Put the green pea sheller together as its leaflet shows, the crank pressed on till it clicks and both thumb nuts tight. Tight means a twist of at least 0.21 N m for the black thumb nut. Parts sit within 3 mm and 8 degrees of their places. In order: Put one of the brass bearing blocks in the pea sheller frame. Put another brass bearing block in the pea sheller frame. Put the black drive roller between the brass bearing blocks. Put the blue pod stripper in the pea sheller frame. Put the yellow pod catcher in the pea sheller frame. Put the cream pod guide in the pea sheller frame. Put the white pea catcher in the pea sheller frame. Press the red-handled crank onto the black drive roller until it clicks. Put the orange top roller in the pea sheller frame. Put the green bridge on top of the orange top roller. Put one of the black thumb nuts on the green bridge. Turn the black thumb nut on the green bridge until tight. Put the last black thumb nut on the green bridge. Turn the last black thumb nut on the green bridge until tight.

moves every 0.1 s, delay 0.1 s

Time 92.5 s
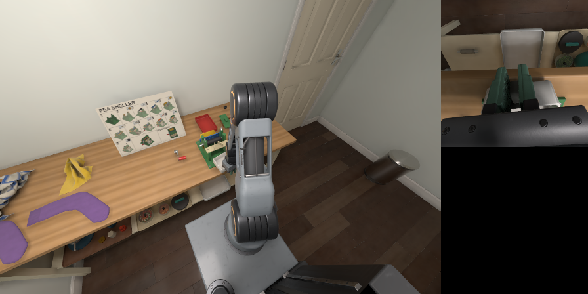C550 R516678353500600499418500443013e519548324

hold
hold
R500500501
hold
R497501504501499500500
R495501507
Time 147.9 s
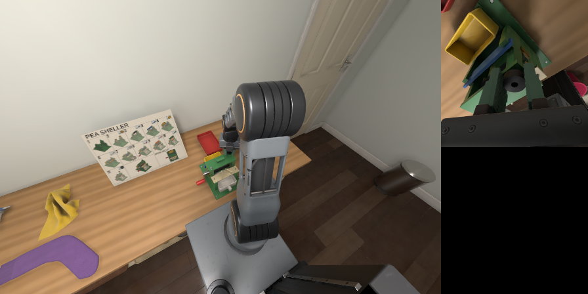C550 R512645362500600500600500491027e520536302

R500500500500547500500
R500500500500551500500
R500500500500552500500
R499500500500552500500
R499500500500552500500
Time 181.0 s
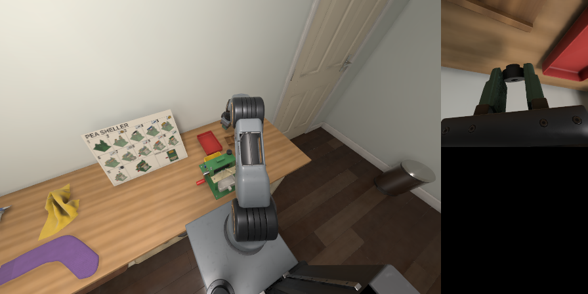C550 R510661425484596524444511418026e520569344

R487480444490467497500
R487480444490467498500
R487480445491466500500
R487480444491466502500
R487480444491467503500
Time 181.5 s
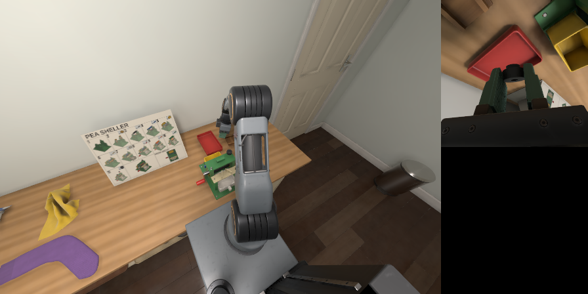C550 R503650395481598497503498400026e518552330

R487480444491467505500
R487481444491467507500
R487483444491466509500
R487486443491467511500
R487488442491468512500
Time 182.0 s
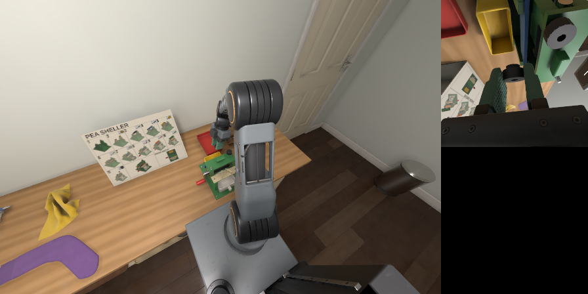C550 R496640365479593471560489421026e517542316

R488489446491470513500
R489491453492473513500
R491496465494480511500
R494501475496487508500
R497507487498493504500
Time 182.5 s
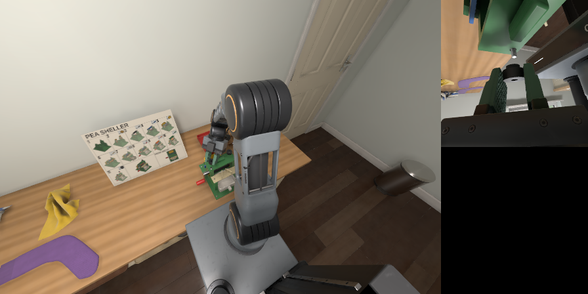C550 R490637340479584450591498458026e516537306

R499511496499497502500
R500509500
hold
hold
hold
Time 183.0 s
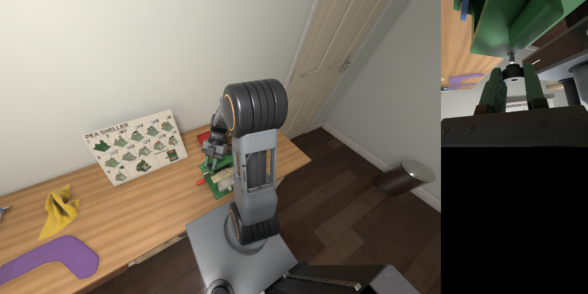C550 R490640338479582448592500462026e515538307

R500500501
R500501502
R500504501
R500506500
R500507500
R500506500
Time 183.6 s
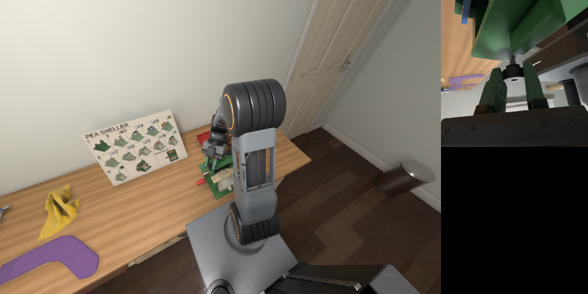C550 R490641338479582448592500462026e515539309

R500504500
hold
hold
R500501500500500500511
hold
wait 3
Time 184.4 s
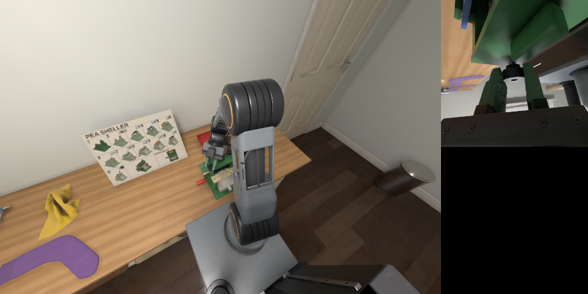C550 R490643338479582448592500462026e514539310

hold
R500500500502499500500
R500501500506496501500
R500501501509492501500
R500501501512490501500
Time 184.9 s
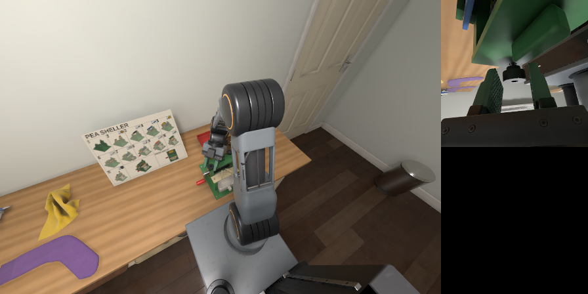C550 R490643338480584450593502464037e514539308

R500501501514489501500
R500501501514488501500
R501501501514487500500
R501501501513487499500
R501501501513488498500
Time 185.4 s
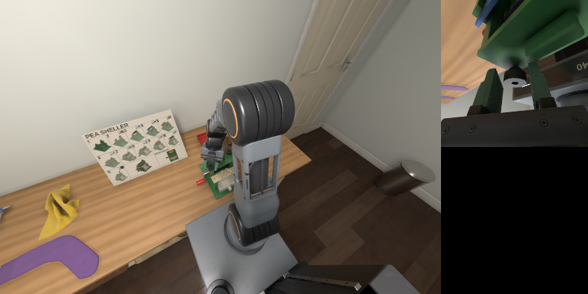C550 R490644339487594469599509486037e515536300

R500501501513488498500
R500501501513487498500
R501501501513486497500
R501500500511488497500
R500500500509490497500
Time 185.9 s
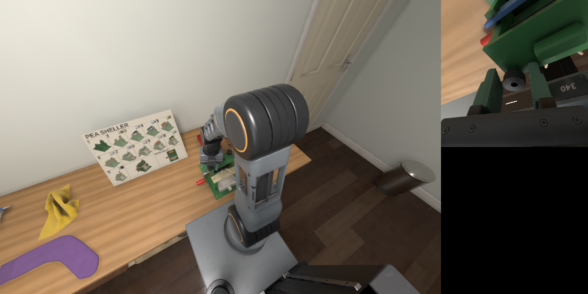C550 R490645340496599490599505513037e516533292

R500500501507493498500
hold
hold
hold
R500500500500500500463
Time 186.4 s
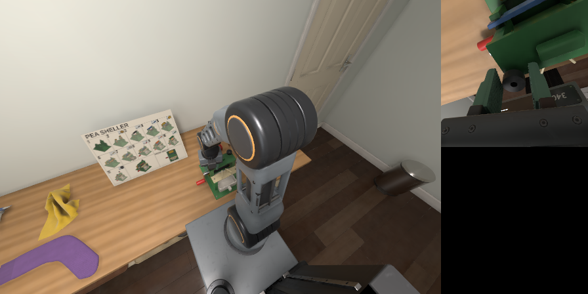C550 R490645340500600500597500523037e517533289

hold
hold
hold
hold
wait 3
R501500500500523500500
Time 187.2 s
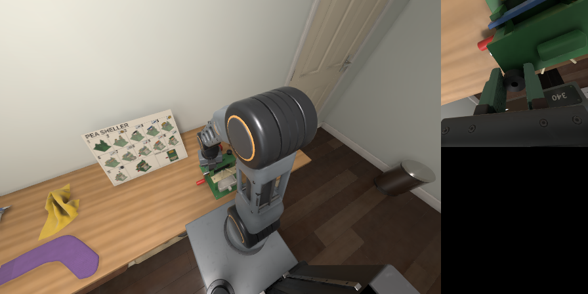C550 R490645340500600500597500523026e517533289

R501500500500546500500
R501500500499555500500
R500500500499556500500
R500500500500555500500
R500500501500555500500
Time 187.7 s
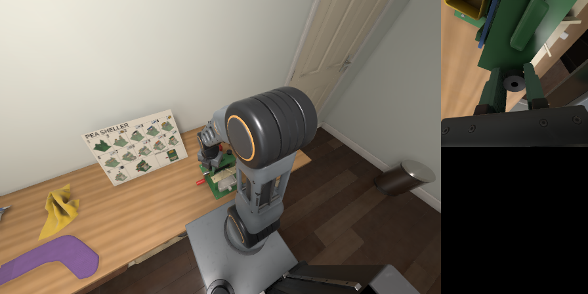C550 R490645340500600500587500450026e517533289

R500500501499555500500
R500500501500556500500
R500500501500556500500
R500500501500556500500
R500500501500555500500
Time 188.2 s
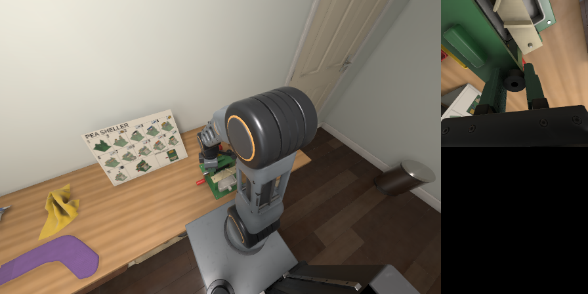C550 R491645339500600500502500400026e517533289

R500500502500556501500
R500500502500556501500
R500499502500556500500
R500499502500556500500
R500499502500556501500
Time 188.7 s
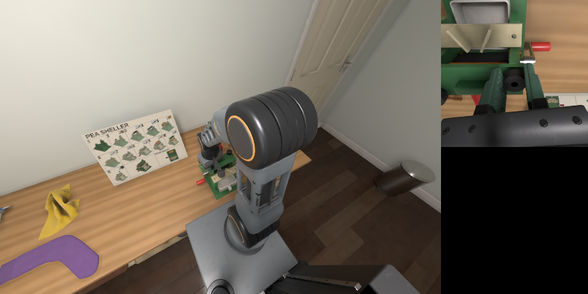C550 R491645339500600500415500447026e517533289

R500499502500556501500
R500499502500555501500
R500499502500556501500
R501499502500556500500
R501499502500556500500
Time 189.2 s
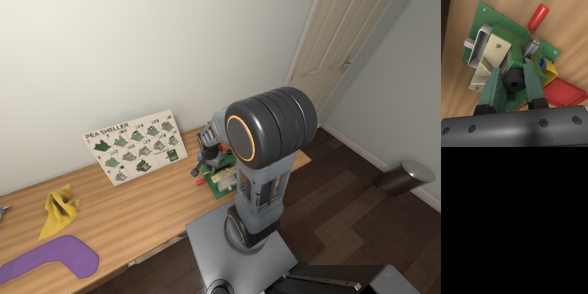C550 R490645339500600500412500547026e517533289

R501499502500556500500
R501499502500556500500
R501499502500556500500
R501499502500555500500
R501499502500555500500
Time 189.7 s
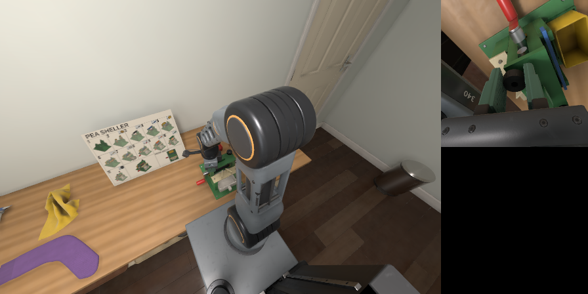C550 R490645339500600500496500600026e517533289

R501499501500555500500
R501499501500552500500
R501499501500533500500
R501499501500512500500
hold
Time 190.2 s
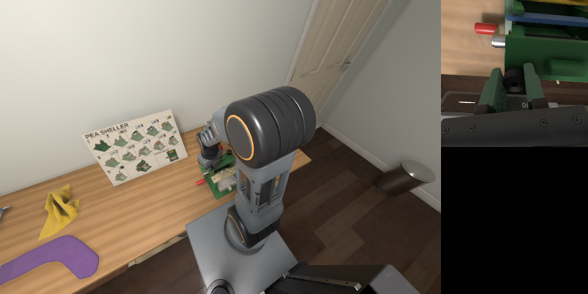C550 R490645340500600500575500566026e517533289

hold
R501499501500500500510
R501499501500500500508
hold
hold
R500499500500496500500
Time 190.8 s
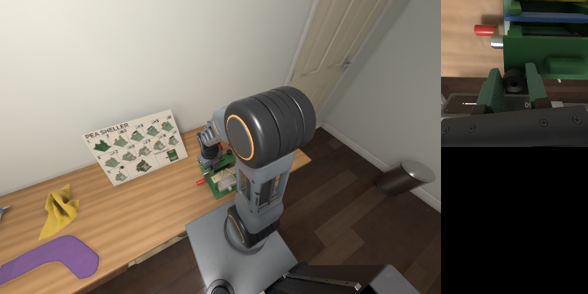C550 R490645340500600500577500564035e517533289

R500500500500478500500
R500500500500459500500
R500500500500449500500
R500500500500448500500
R500500500500448500500
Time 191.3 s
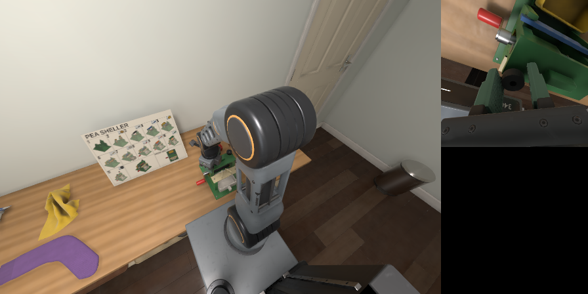C550 R490645340500600500536500593034e517533289

R500500500500448500500
R500500500500448500500
R500500500500448500500
R500500500500449500500
R500500500500448500500
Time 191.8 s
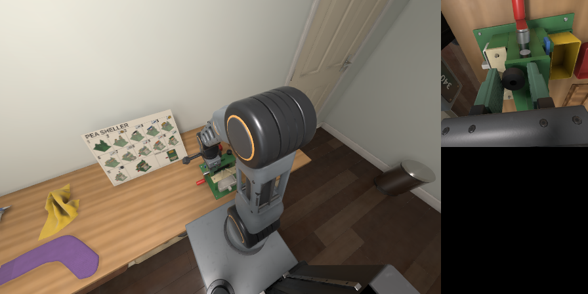C550 R490645340500600500443500582034e517533289

R500500500500448500500
R500500500500449500500
R500500500500448500500
R500500500500448500500
R500500500500448500500
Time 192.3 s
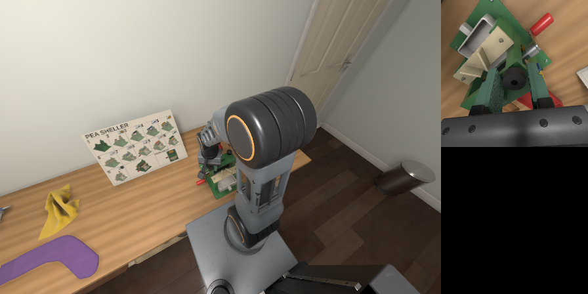C550 R490645340500600500400500499034e517533289

R500500500500448500500
R500500500500448500500
R500500500500449500500
R500500500500448500500
R500500500500448500500
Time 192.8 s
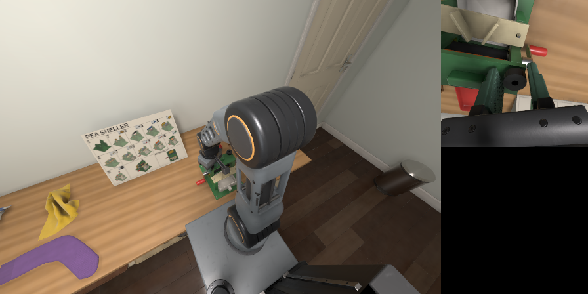C550 R490645340500600500444500417034e517533289

R501499500500448500500
R501499500500447500500
R500500500501448500500
R500500500501449500500
R500500500500448500500
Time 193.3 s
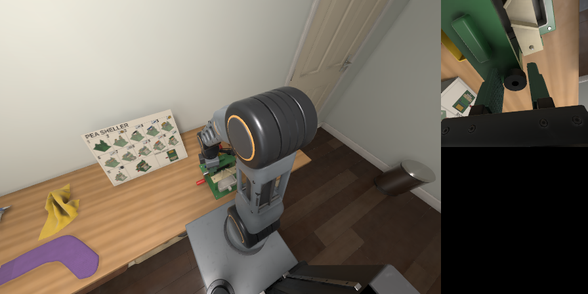C550 R490645340500600500537500407034e517533289

R500500500500448500500
R500500501500448500500
R500500500500447500500
R500500500500448500500
R500500500500452500500
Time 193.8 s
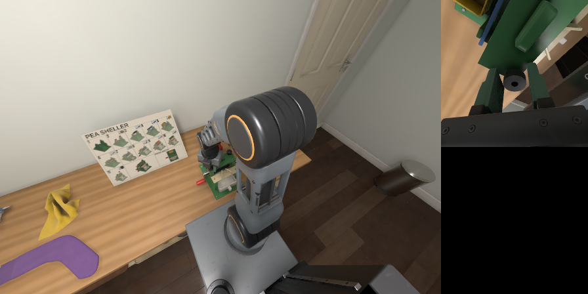C550 R490645340500600500598500478034e517533289

R500500500500470500500
hold
hold
R500500500500500500465
hold
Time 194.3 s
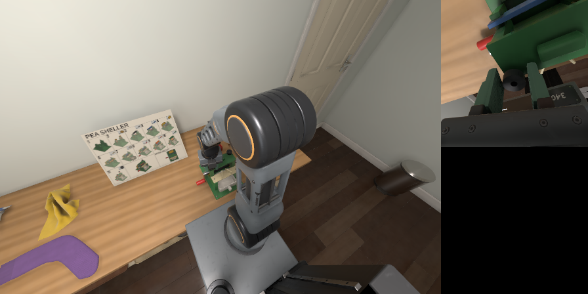C550 R490645340500600499597500524034e517533289

hold
hold
hold
hold
R501500500500504500500
R501500500500522500500
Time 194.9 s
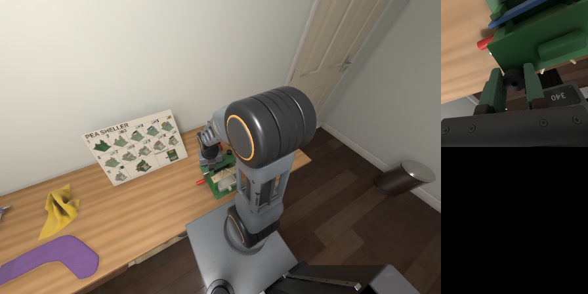C550 R490645340500600499597500525027e517533289

R501500500500541500500
R501500500500550500500
R500500500500552500500
R500500500500552500500
R500500501500553500500
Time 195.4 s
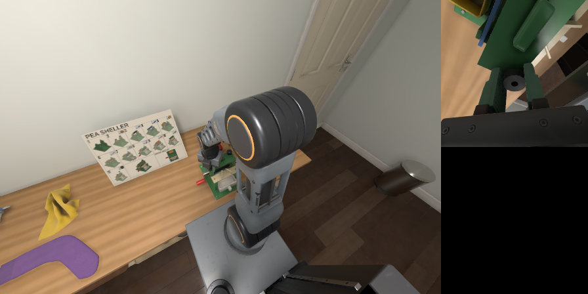C550 R490645340500600500590500457027e517533289

R500500501500552500500
R500500501500552500500
R500500501500552500500
R500499501500552500500
R499499501500552500500
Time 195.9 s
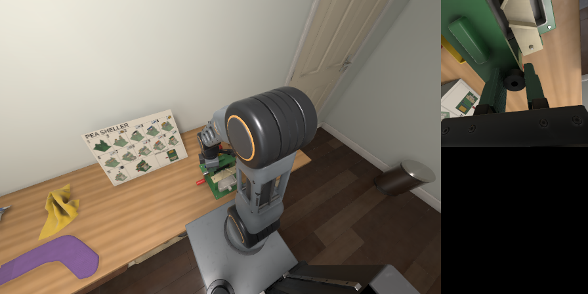C550 R491645339500600500515500401027e517533289

R499499501500552500500
R499499502500553500500
R500499502500552501500
R500499502500552501500
R500499502500552500500
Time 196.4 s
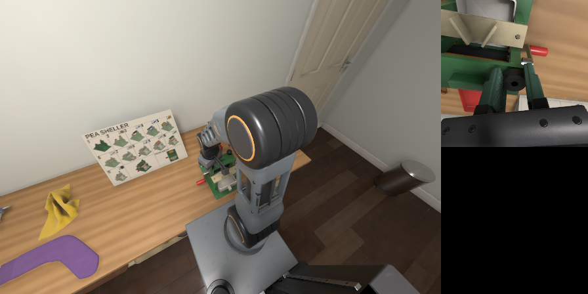C550 R491645339500600500426500432027e517533289

R500499502500552500500
R500499502500552501500
R500499502500552501500
R500499502500552501500
R501499502500552501500
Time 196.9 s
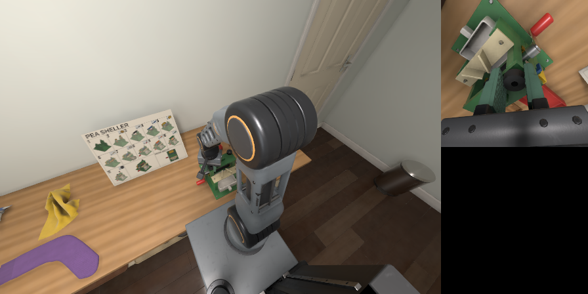C550 R490645339500600500402500522027e517533289

R501499502500553500500
R501499502500553500500
R501499502501552500500
R501499502500552500500
R501499502500552500500
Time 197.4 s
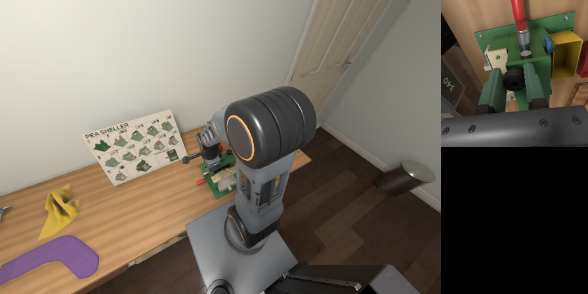C550 R490645339500600500463500593027e517533289

R501499502501551500500
R501499501500552500500
R501499501500552500500
R501499501500548500500
R501499501500531500500
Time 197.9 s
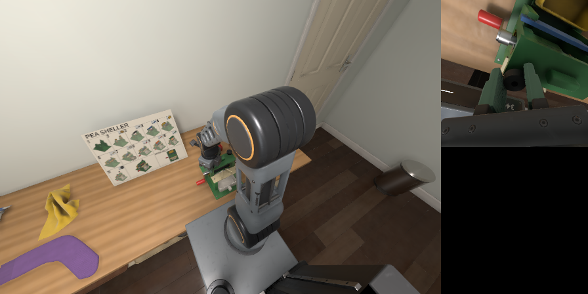C550 R490645339500600500556500583027e517533289

hold
R501499501500502500500
hold
R501499501500500500510
R501499501500499500508
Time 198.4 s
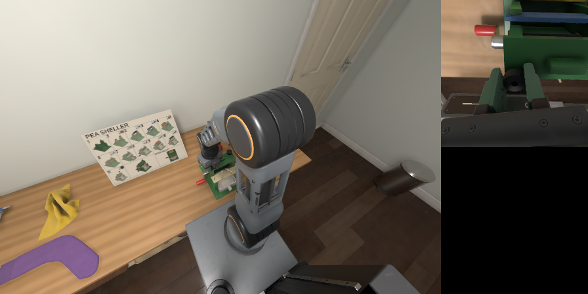C550 R490645340500600500577500564027e517533289

hold
hold
R500499500500496500500
R500500500500478500500
R500500500500459500500
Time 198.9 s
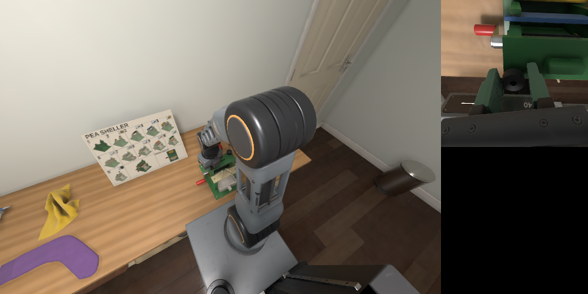C550 R490645340500600500575500566035e517533289

R500500500500450500500
R500500500501449500500
R500500500501449500500
R500500500500447500500
R500500500500448500500
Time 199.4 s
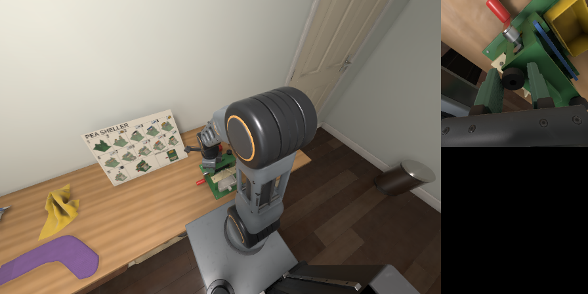C550 R490645340500600501498499600035e517533289

R500500500500449500500
R500500500500448500500
R500500500500448500500
R500500500500448500500
R500500500500449500500
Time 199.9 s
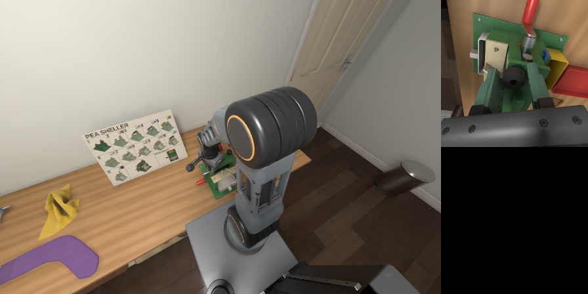C550 R490645340500600500416500554035e517533289

R500500500501448500500
R500500500501448500500
R500499500500448499500
R500500500500448499500
R500500500500448500500
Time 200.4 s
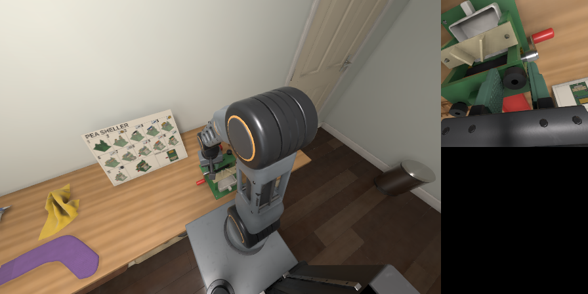C550 R490645340500600500408500461035e517533289

R500500500500449500500
R500500500500448500500
R500500500500448500500
R501500500500448500500
R501500500501448500500
